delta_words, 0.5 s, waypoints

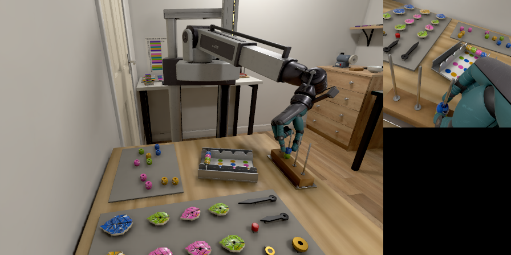R 289 304 534, 5 90 -42, -99 0 -12, 2, tips 15 33 122, 16 67 122, 7 33 71, -8 29 65, -17 31 57. Camera 372, -1 40 92, 100 2 0

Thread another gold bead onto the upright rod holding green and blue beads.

R left 5 up 10 away 9 tipaway 0 open 9t500494500i499503500m499504511r500500508l499501513
